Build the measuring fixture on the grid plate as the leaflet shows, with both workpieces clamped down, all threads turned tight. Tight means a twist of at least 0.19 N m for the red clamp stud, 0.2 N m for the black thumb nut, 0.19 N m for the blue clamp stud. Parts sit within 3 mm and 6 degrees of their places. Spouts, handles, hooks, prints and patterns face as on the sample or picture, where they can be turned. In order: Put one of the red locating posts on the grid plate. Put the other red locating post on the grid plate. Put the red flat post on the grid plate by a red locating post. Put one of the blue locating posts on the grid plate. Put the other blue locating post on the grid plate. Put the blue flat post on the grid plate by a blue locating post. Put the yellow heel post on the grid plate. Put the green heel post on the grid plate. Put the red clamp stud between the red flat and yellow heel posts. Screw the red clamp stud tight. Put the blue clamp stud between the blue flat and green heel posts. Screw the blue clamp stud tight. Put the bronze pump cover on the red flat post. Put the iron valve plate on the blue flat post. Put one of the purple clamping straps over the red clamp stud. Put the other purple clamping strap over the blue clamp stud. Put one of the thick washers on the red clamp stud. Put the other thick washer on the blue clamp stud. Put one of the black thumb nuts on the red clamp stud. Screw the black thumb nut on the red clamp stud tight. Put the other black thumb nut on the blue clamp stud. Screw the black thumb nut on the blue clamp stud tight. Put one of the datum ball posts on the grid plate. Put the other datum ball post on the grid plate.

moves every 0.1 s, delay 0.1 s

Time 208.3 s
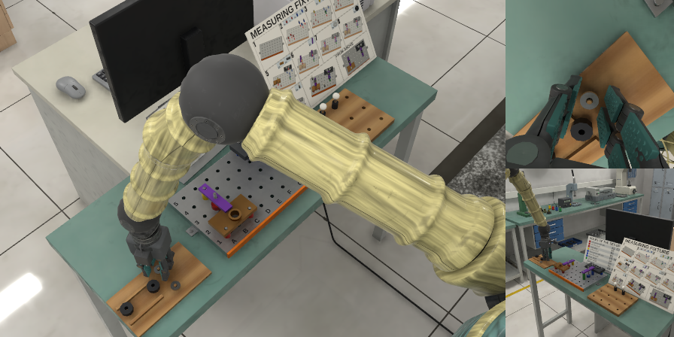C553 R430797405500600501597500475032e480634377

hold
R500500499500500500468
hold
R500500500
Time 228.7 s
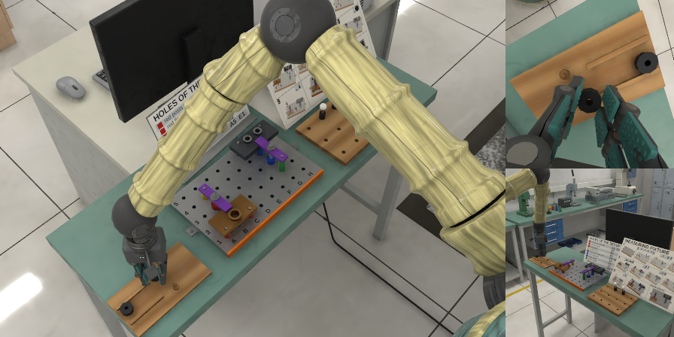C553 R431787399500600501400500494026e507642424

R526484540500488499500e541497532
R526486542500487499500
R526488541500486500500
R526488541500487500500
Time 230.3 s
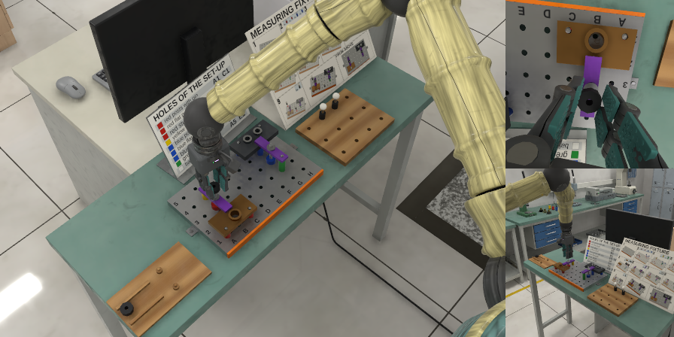C553 R463777449501600501417501444026e556644453

R499500498
hold
R500501499500499500500
R500504499
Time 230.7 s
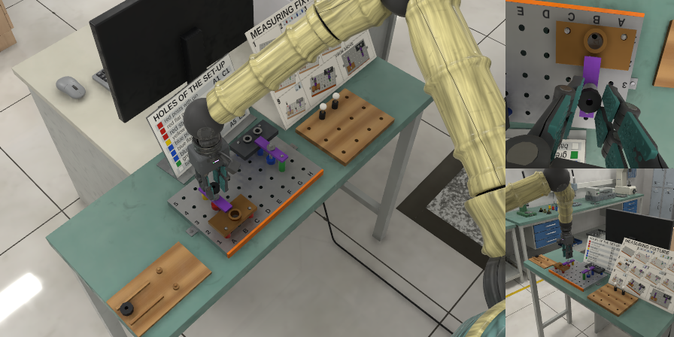C553 R462777449501600501418501443026e556644453

R500506499
R499507499
R499507499
R500507499500500501500
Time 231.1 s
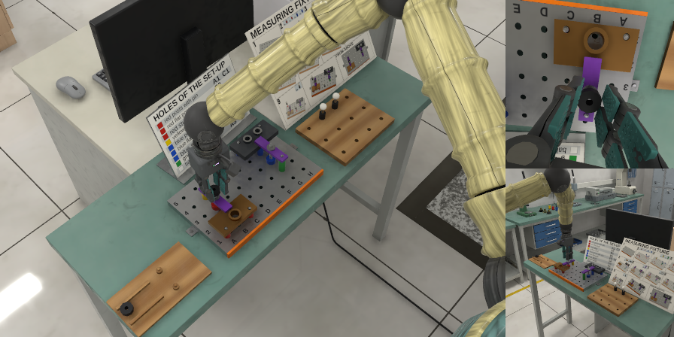C553 R462780449501600501418501443026e554645453

R500505500500511501500
R500502499500532500500e493495496
R500500499500548500500
R500500499500554500500
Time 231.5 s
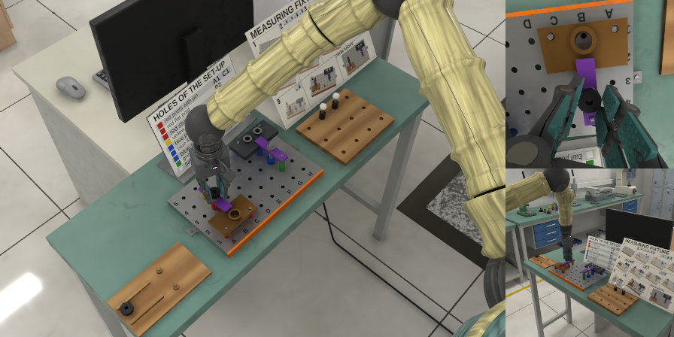C553 R462782449501600501404501472026e552645452

R500500499500554500500e486484488
R501500499500554500500
R501501499499555500500
R501501499500555499500
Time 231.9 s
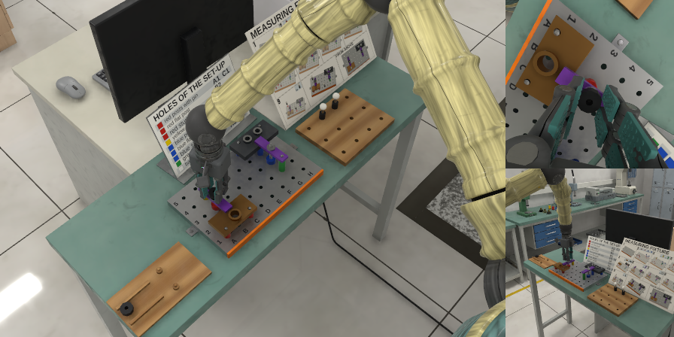C553 R462782449500600500414500551026e546638447

R502501499500555499500e476482479
R502501499500554499500
R502501499500555499500
R502501499500554499500e474487477
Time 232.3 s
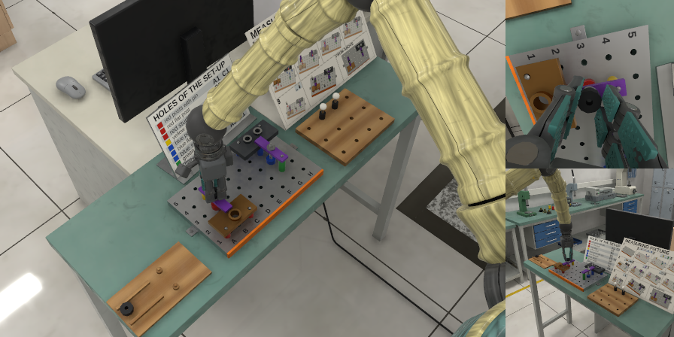C553 R462782449499600501481499598026e536629438

R502501498499554499500
R502501499499555499500
R502502499499554498500
R502502499500555499500
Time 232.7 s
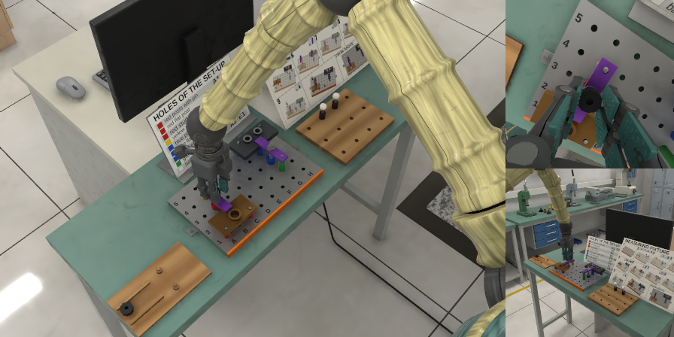C553 R462781449500600500560500580026e525624428

R502502499500555499500
R502502499500555499500e475497474
R502502500500555498500
R501502499500554498500
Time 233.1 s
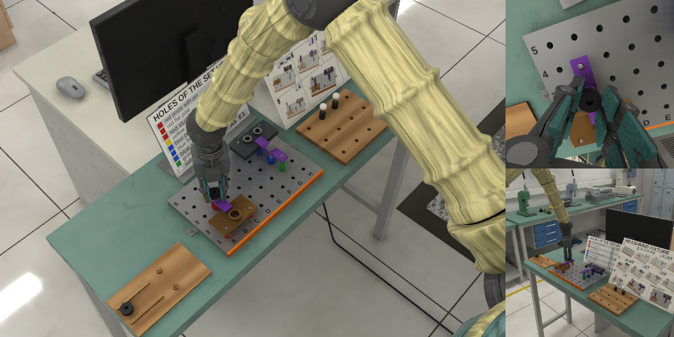C553 R462781449500600500600500509025e515621417

R502502500500554499500
R502502500500555499500e476502474
R503502500500552499500
R503502500501543498500
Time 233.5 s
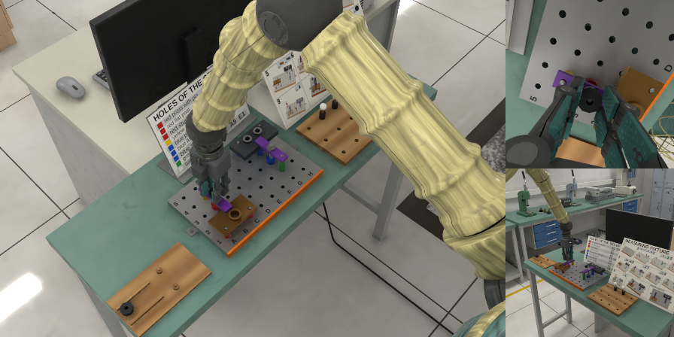C553 R462781449500600500574500433025e505620406

R502502500500530498500e485504484
R502502500500515499500
hold
R502502500
